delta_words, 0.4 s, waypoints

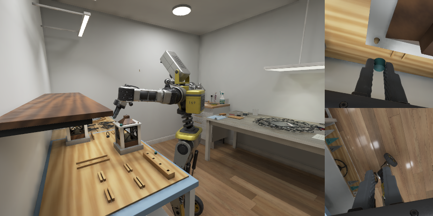R 55 195 1613, 0 100 0, 87 0 49, 14. L -348 232 1035, -42 86 -28, 55 0 -83, 17. Base. Camera 486, 0 17 99, 100 1 0

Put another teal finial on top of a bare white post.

R right 0 L right 3 down 13 away 16 tipaway 0 close 17 B500500500
